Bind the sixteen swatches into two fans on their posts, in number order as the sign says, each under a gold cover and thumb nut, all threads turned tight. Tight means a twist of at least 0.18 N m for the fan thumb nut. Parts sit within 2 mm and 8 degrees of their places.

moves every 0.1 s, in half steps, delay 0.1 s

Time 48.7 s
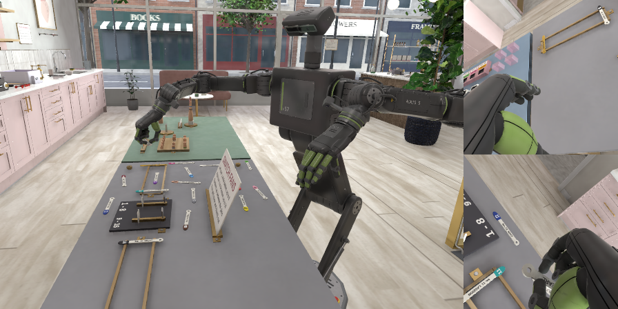C518 R423596543500600500418500443001t517535606i518558607m506543567r490542559l478540554e468543629 L560577429500600500589500546096t515512623i521394624m504394625r487393622l472396602e657537453

R528542441500446500500
R528546439500444500500
R528546439498444500500
R530546439496444498500
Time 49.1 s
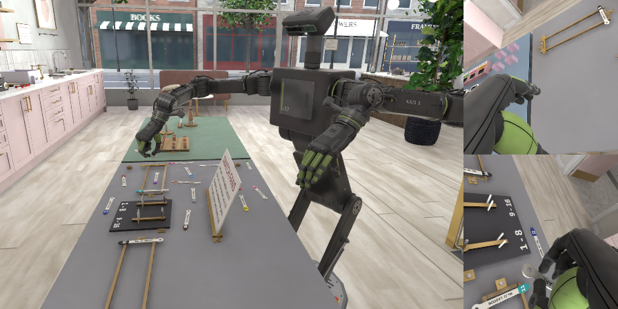C518 R429606530501600501446501416001t517535606i518558607m506543567r490542559l478540554e466548620 L560577429500600500589500546096t515512623i521394624m504394625r487393622l472396602e657537453

R528546439496444496500
R528546439498442494500
R526546441498444494500
R524540447498450492500
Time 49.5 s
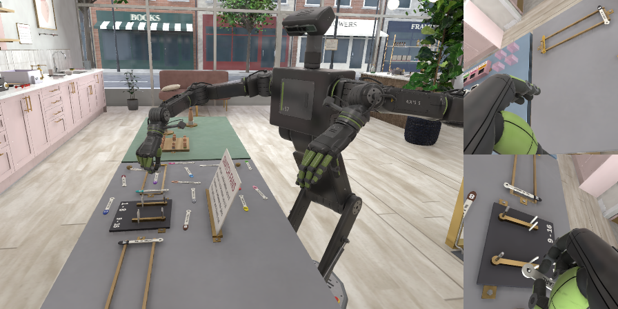C518 R435616516505600500485501401001t517535606i518558607m506543567r490542559l478540554e466556605 L560577429500600500589500546096t515512623i521394624m504394625r487393622l472396602e657537453

R522534453500456492500
R515524469500468494500
R511514480500480494500
R504506494500492496500
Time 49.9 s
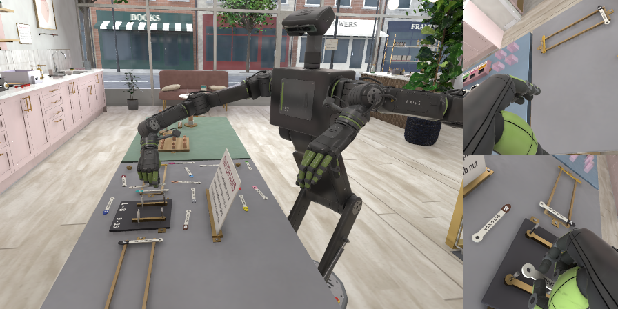C518 R439623507511599502514501401001t517535606i518558607m506543567r490542559l478540554e469561589 L560577428500600500589500547096t515512623i521394624m504394625r487393622l472396602e657537453

hold
hold
hold
hold
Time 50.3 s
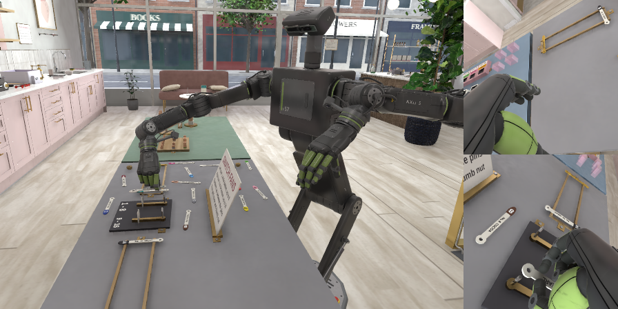C518 R440624506512599502516500401001t517535606i518558607m506543567r490542559l478540554e469561588 L560577429500600500589500546096t515512623i521394624m504394625r487393622l472396602e657537453

hold
R500502504
R500508504
R502516506498498500500
R502518506
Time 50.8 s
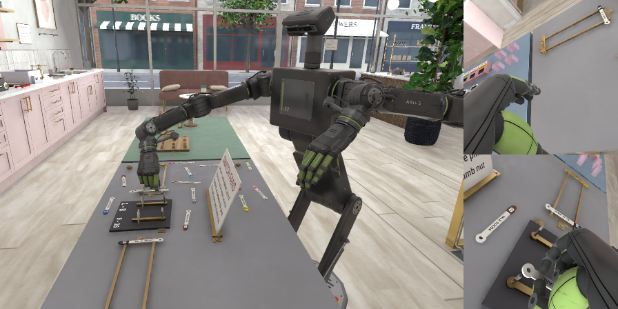C518 R439625506512599502516500401001t517535606i518558607m506543567r490542559l478540554e470563588 L560577428500600500589500546096t515512623i521394624m504394625r487393622l472396602e657537453

R502520504
R502520502500500502500
R502518502500500508500e500502500
R500516502498500512500e498500510
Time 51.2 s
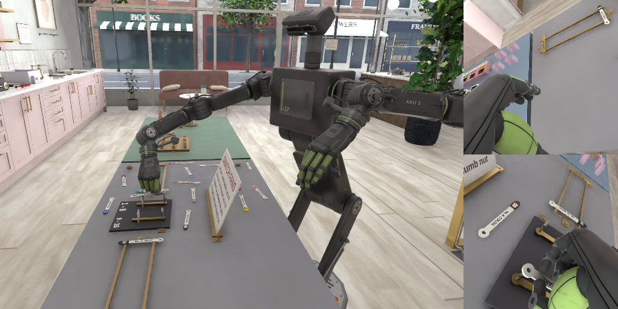C518 R440630507511599502516500401001t517535606i518558607m506543567r490542559l478540554e470564588 L560577428500600500589500546096t515512623i521394624m504394625r487393622l472396602e657537453

R502518502497500514500
R502524504497500514500
R502524504498500510500
R502524502
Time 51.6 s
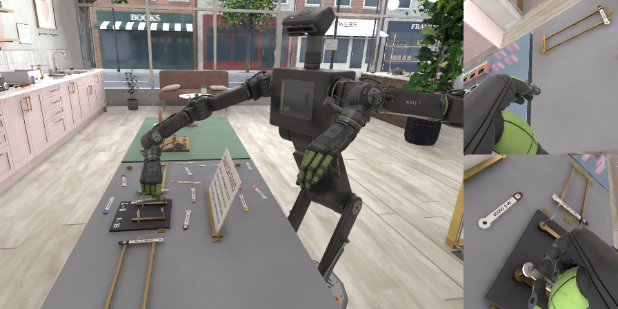C518 R439635507501600500517500401001t517535606i518558607m506543567r490542559l478540554e470566591 L560577428500600500589500546096t515512623i521394624m504394625r487393622l472396602e657537453

R502518502
R502510502
Rt500501500i500499500
Rt500499500i500501500
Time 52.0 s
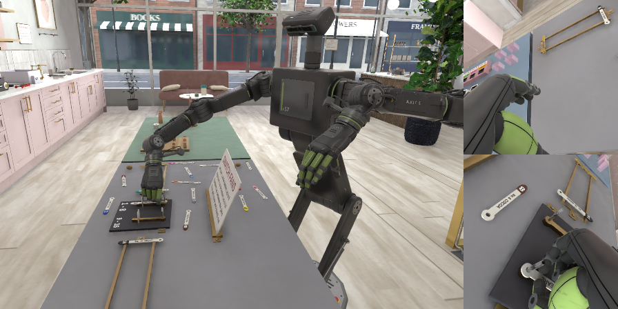C518 R440639507500600500517500401001t517535606i518558607m506543567r490542559l478540554e471568590 L560577428500600500589500546096t515512623i521394624m504394625r487393622l472396602e657537453

Rt500496501i500503500
Rt500496500i499504500
Ri499504500m500500503r500500502l500500502
Rm500500505
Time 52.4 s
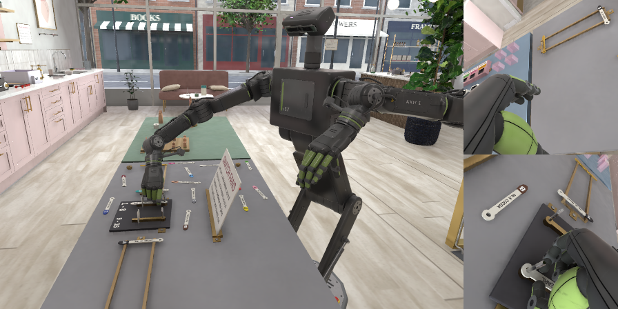C518 R440639507500600500517500401006t517531606i518561608m506543567r490542559l478540554e471568590 L560577428500600500589500546096t515512623i521394624m504394625r487393622l472396602e657537453

Rm500500505
Ri500501500m500500502r500500502l500500502
Rm500500502
Rr500500502l500500502
R500498502r500500502
